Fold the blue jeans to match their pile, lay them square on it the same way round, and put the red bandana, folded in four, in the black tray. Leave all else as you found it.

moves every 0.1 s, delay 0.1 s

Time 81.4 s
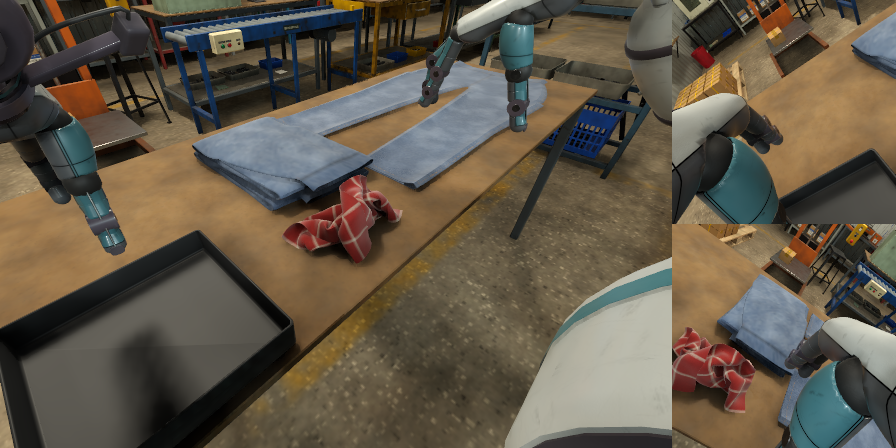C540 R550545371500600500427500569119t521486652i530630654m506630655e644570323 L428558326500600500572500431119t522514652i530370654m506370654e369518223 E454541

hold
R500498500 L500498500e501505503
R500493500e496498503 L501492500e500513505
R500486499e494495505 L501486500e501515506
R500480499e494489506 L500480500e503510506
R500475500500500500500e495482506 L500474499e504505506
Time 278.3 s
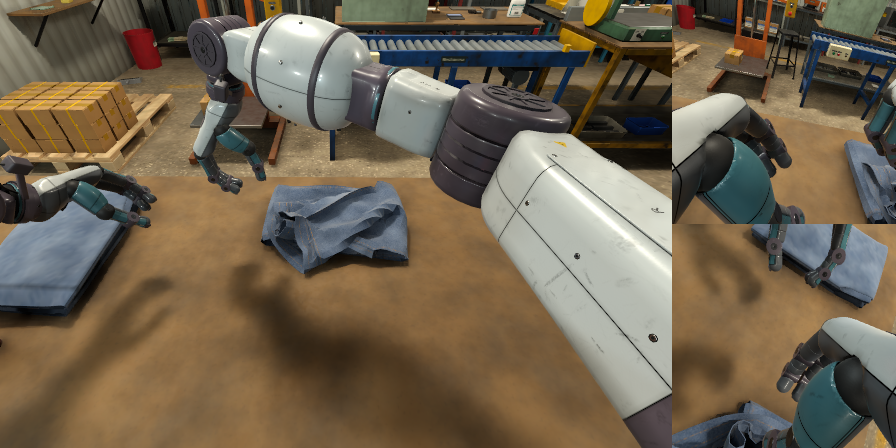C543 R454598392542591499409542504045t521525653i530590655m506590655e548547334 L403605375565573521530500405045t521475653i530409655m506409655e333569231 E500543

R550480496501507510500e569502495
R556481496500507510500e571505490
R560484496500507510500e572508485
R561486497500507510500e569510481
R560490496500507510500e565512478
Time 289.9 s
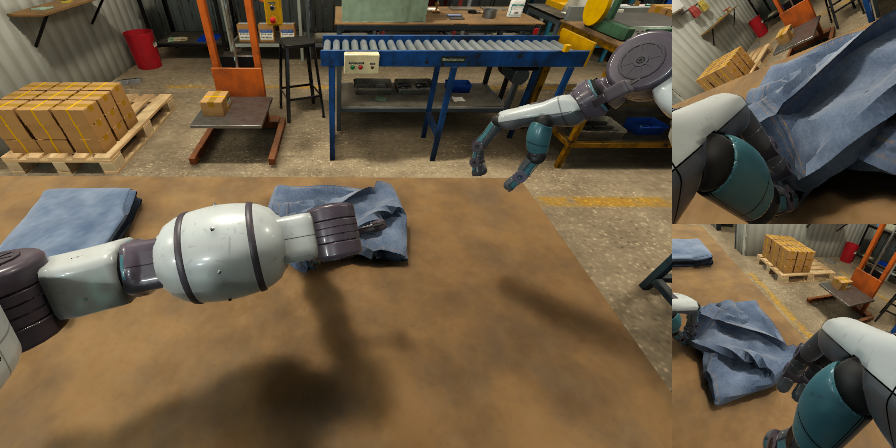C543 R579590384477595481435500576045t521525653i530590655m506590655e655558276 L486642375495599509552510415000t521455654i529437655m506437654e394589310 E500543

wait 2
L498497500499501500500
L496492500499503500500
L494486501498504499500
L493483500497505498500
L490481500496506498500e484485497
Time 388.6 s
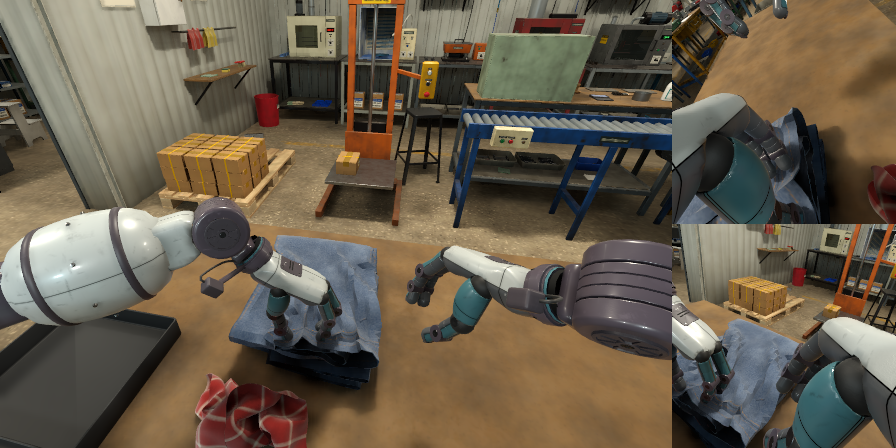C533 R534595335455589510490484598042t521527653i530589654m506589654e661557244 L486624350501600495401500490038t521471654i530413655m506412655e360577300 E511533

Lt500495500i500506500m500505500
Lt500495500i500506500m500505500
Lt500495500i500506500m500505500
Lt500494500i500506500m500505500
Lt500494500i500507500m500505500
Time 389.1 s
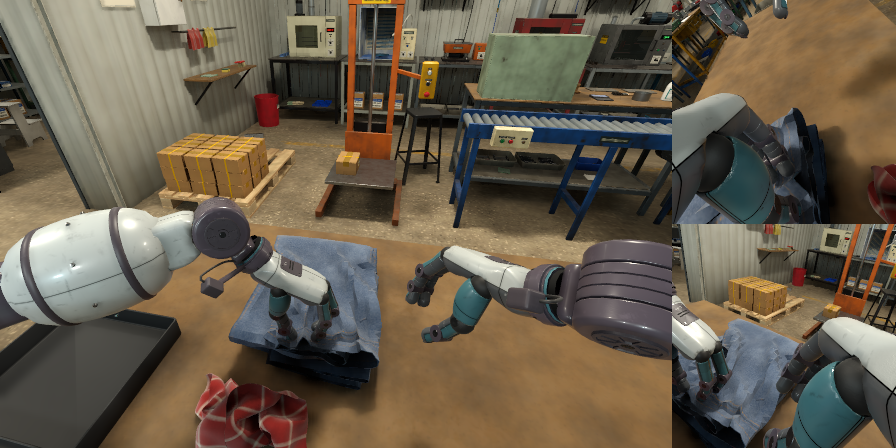C533 R534595335455589510490484598042t521527653i530589654m506589654e661557244 L486624350501600495401500490023t522464654i530422655m506419655e360577300 E511533

Lt500494500i500507500m500505500
Lt500494500i500507500m500505500
Lt500494499i500507499m500505500
Lt500493499i500508499m500505500
Lt500494499i500507499m500505500
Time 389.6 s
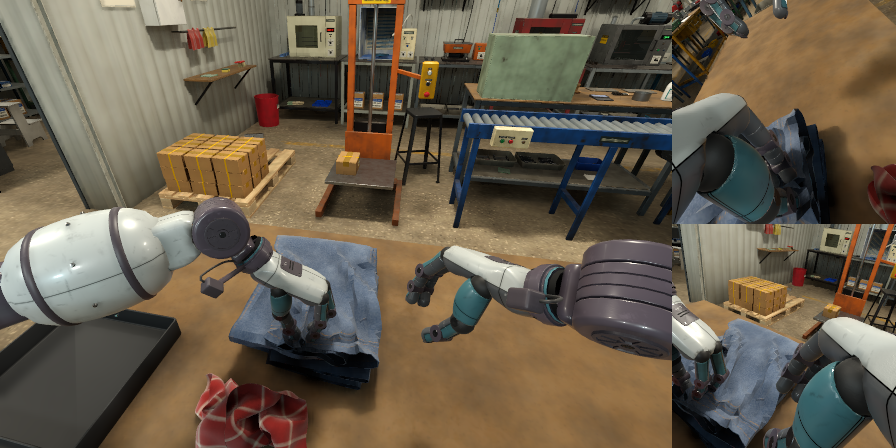C533 R534595335455589510490484598042t521527653i530589654m506589654e661557244 L486624350501600495401500490006t522456654i530431655m506427655e360577300 E511533

Li500506500m500505500
Lt500494500i500507499m500506500
Lt500499500i500503499m500506500
Lm500506499
Lt500492498i500505499m500502499
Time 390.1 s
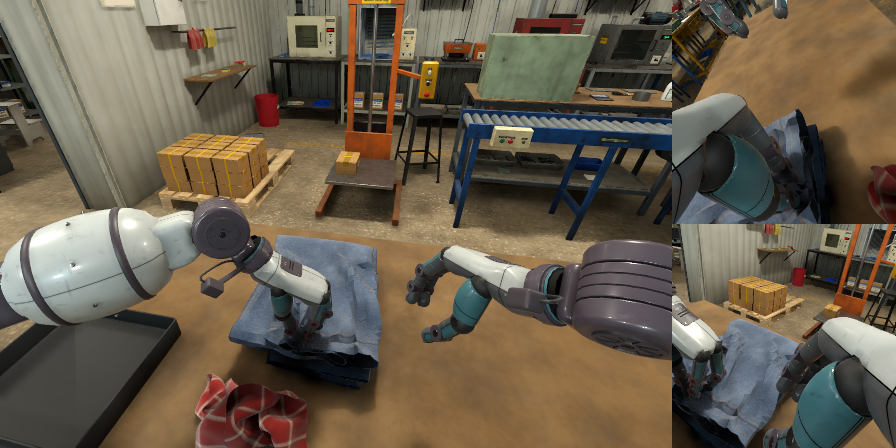C533 R534595335455589510490484598042t521527653i530589654m506589654e661557244 L486624350501600495401500490001t521456655i530436655m506434656e360577300 E511533

Lt502477493i499514495m500505497
Lt504463486i499522491m501509495
Lt505457480i498529486m501513493
hold
hold
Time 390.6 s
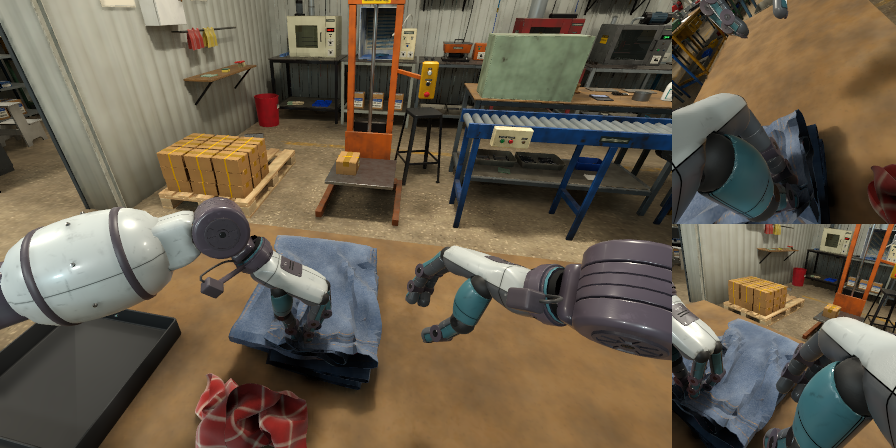C533 R534595335455589510490484598042t521527653i530589654m506589654e661557244 L486624350501600495401500490000t521455654i529436655m505436654e360577300 E511533

hold
hold
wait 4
L499497500501501500500
L497494500503501501500
L493490499505502501500
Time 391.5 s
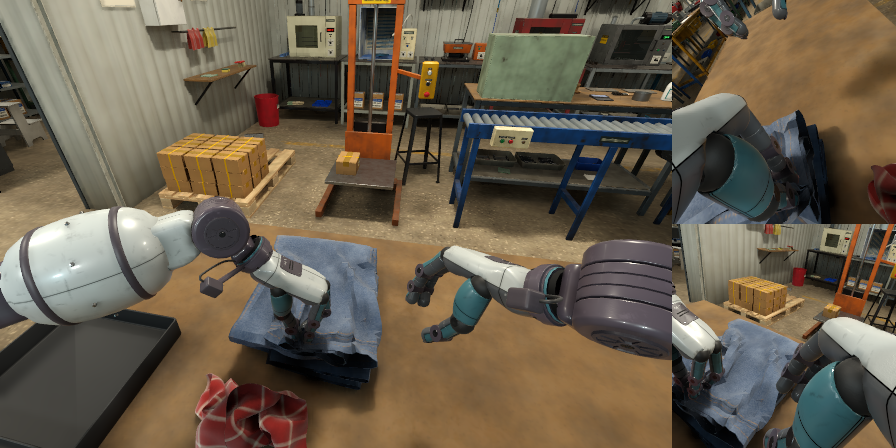C533 R534595335455589510490484598042t521527653i530589654m506589654e661557244 L485623350501600496400500490000t522454654i530436655m505439653e360577300 E511533

L490489498506502501500
L488492498507503500500
L486496497507504500500
L484499497507505500500
L482500497506505501500
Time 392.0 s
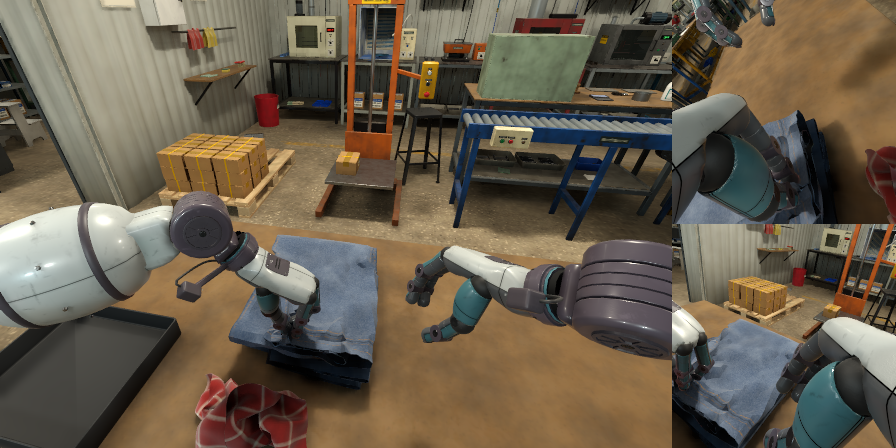C533 R534595335455589510490484598042t521527653i530589654m506589654e661557244 L480619350500600508400500495000t522454654i530436655m505439653e355574296 E511533

L482501497506505501500
L483502496507505500500
L484504497507505500500
L486506497507505500500
L489507498505504500500
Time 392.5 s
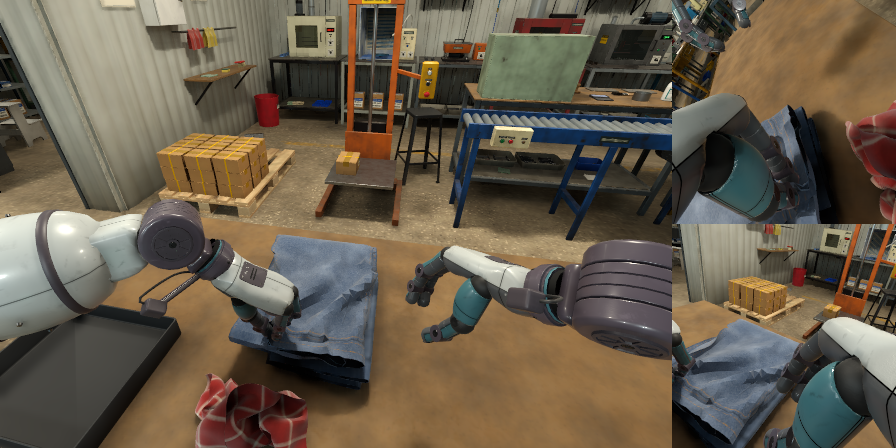C533 R534595335455589510490484598042t521527653i530589654m506589654e661557244 L471620349500598520400500504000t522454654i530436655m505439653e348570288 E511533

L492507498504503500500
L496504499502502500500
hold
hold
hold
hold
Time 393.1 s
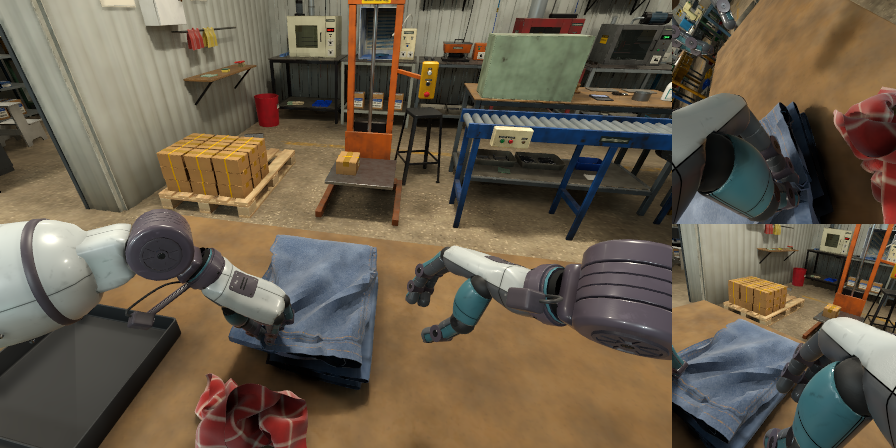C533 R534595335455589510490484598042t521527653i530589654m506589654e661557244 L469622348501597524400499508000t522454654i530436655m505439653e345569284 E511533

L500503500502500500500
L501505499503500499500
L501506498504500499500
L501505499504500499500
L500504499
hold
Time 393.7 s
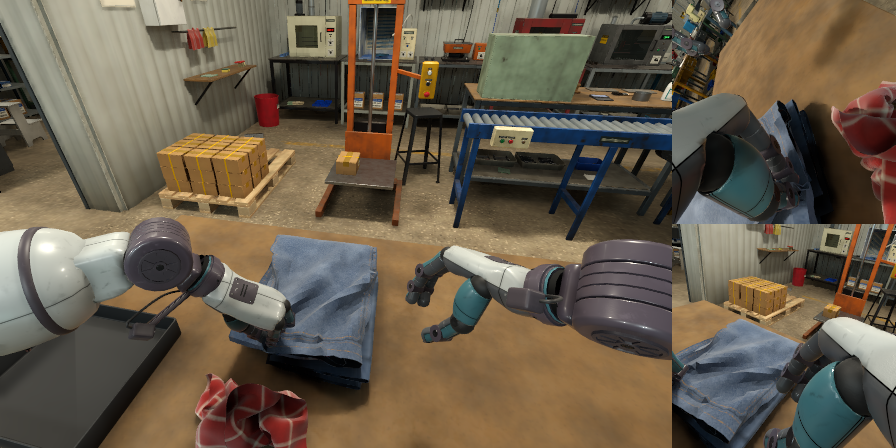C533 R534595335455589510490484598042t521527653i530589654m506589654e661557244 L469624348502596529400500508000t522454654i530436655m505439653e344569283 E511533

hold
hold
Lt504463483i498525488m501505496
Lt502482492i499505497m501495499
Lt500504498i500490499m501485501
Lt500512499i500484499m500481502
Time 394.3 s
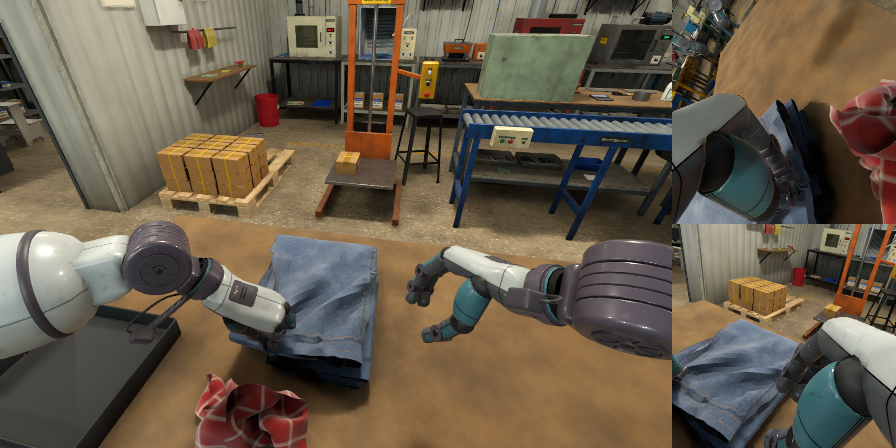C533 R534595335455589510490484598042t521527653i530589654m506589654e661557244 L469625348503596530400500508000t522452653i530433656m506436652e344569282 E511533

Lt500516501i500484499m500482502
Lt500513501i500486499m500491501
Lt500504500i499491499m500498500
hold
Lt500499500
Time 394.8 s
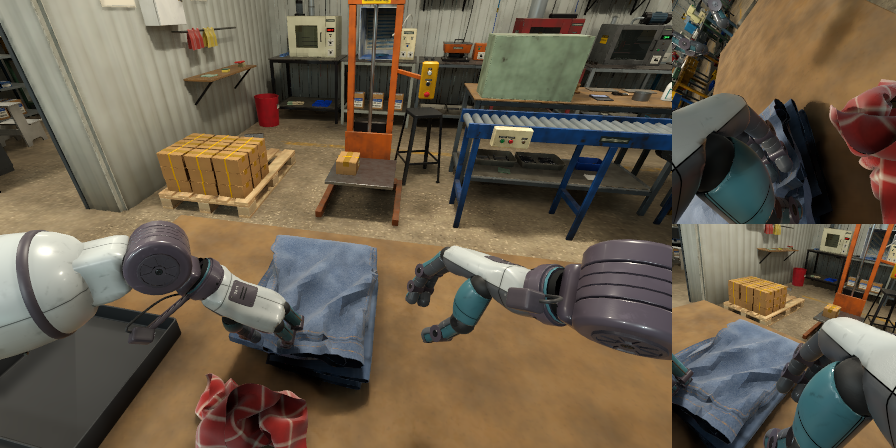C533 R534595335455589510490484598042t521527653i530589654m506589654e661557244 L469625348503596530400500508030t522466653i530414653m506418654e344569282 E511533

Li500500501
Li500502501
Li501503501
Li501503500
Li501503500
Li500503500
hold
Li500502500
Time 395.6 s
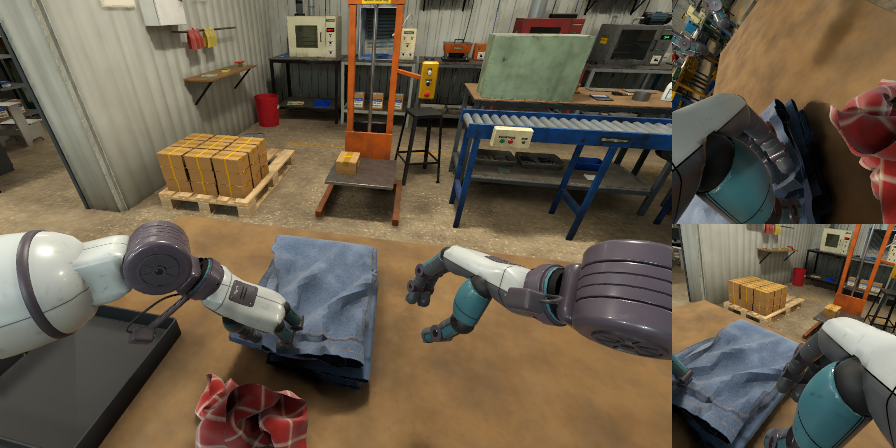C533 R534595335455589510490484598042t521527653i530589654m506589654e661557244 L469625348503595530400500508027t522466653i530418654m506418654e344569282 E511533

Li500502500
L500499500
L500494499
L500487497499500500500
L499480496498500501500e499490502
L498476496497499501500i500499500
